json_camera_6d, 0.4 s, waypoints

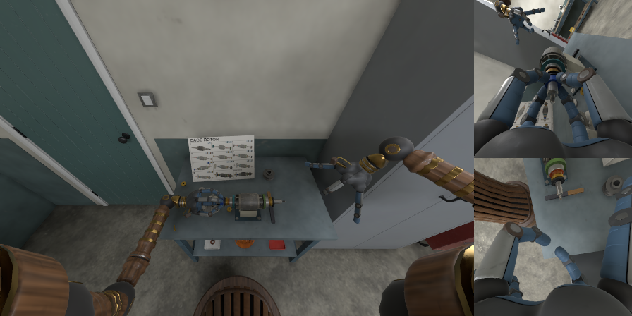R 398 147 700, -42 63 66, 76 -15 63, 19, tips 0 -20 162, 143 0 161, 0 19 163, -146 0 157. L -91 237 854, 100 0 0, 0 91 -42, 25, tips 0 22 178, 22 0 178, 1 -23 178, -22 0 177. Base. Head 0 46. Camera 896, 0 -69 -72
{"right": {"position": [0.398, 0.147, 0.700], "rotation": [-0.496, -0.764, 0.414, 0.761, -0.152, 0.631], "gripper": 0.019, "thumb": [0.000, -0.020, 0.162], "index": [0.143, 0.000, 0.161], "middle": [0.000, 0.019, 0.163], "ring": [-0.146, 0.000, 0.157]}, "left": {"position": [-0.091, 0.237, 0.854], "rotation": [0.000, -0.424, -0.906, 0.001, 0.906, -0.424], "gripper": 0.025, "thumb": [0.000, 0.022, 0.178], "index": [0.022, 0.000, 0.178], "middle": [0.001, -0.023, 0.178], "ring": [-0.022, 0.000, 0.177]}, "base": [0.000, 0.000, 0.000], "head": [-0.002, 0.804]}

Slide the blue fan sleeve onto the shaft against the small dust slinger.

{"right": {"position": [0.397, 0.147, 0.700], "rotation": [-0.496, -0.764, 0.414, 0.761, -0.153, 0.630], "gripper": 0.019, "thumb": [0.000, -0.020, 0.162], "index": [0.146, 0.000, 0.157], "middle": [0.000, 0.019, 0.163], "ring": [-0.146, 0.000, 0.157]}, "left": {"position": [-0.086, 0.237, 0.854], "rotation": [0.001, -0.424, -0.906, 0.003, 0.906, -0.424], "gripper": 0.010, "thumb": [0.000, 0.008, 0.170], "index": [0.002, 0.001, 0.167], "middle": [0.001, -0.002, 0.166], "ring": [-0.003, 0.000, 0.166]}, "base": [0.000, 0.000, 0.000], "head": [-0.004, 0.807]}
